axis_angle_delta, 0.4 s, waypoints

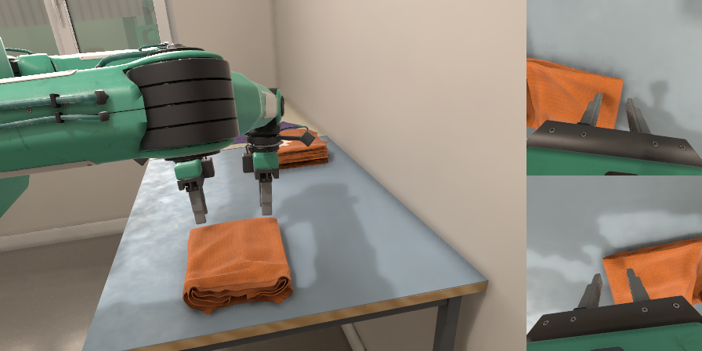R 600 0 57, -8 -12 -99, -12 -98 13, 42. L 464 16 57, 4 -14 -99, 12 98 -13, 41. Base. Camera 475 -685 428, 17 90 -40, 97 -22 -9

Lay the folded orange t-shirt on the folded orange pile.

right position: -0.4 -0.2 -3.3; rotation: -0.28 -0.83 -0.49 1.0; gripper: 4.2
left position: -0.2 -0.5 -3.4; rotation: -0.22 0.89 0.39 0.8
base: 0.0 0.0 0.0
